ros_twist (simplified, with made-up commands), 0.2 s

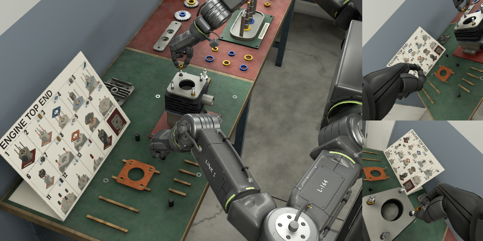R 574 -92 1038, 2 1 -100, 91 41 2, 2, tips 15 28 105, 14 47 106, 6 37 54, -9 35 48, -18 34 44. L 456 284 1072, 0 0 -100, -96 27 0, 0, tips 28 -65 79, 24 -92 102, 5 -34 54, -8 -32 49, -18 -32 46. Base. Camera 171 929 1954, 25 -64 -73, -93 -37 1

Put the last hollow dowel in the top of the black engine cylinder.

right_twist: {linear: {x: 0.000, y: 0.001, z: -0.005}, angular: {x: 0.00, y: 0.00, z: 0.00}}
right_gripper: {position: 0.000}
right_thumb: {thumb_x: 0.000, thumb_y: 0.000, thumb_z: 0.000}
right_index: {index_x: 0.000, index_y: 0.000, index_z: 0.000}
right_middle: {middle_x: 0.000, middle_y: 0.000, middle_z: 0.000}
right_ring: {ring_x: 0.000, ring_y: 0.000, ring_z: 0.000}
right_little: {little_x: 0.000, little_y: 0.000, little_z: 0.000}
left_twist: {linear: {x: 0.000, y: 0.000, z: 0.000}, angular: {x: 0.00, y: 0.00, z: 0.00}}
left_gripper: {position: 0.000}
left_thumb: {thumb_x: 0.000, thumb_y: 0.000, thumb_z: 0.000}
left_index: {index_x: 0.000, index_y: 0.000, index_z: 0.000}
left_middle: {middle_x: 0.000, middle_y: 0.000, middle_z: 0.000}
left_ring: {ring_x: 0.000, ring_y: 0.000, ring_z: 0.000}
left_little: {little_x: 0.000, little_y: 0.000, little_z: 0.000}
cmd_vel: {linear: {x: 0.000, y: 0.000}, angular: {z: 0.00}}
